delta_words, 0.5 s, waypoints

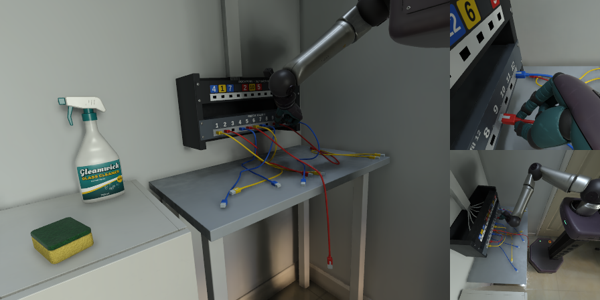R 199 99 902, -32 71 63, 89 0 45, 0, tips 15 39 124, 18 55 126, 7 43 69, -10 40 61, -21 40 55. Base. Camera 1031, -2 20 98, 100 8 0

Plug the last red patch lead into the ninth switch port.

R left 16 up 4 away 18 tipaway 0t503526488i504471485m500500495r500500497l500501497 B500501500
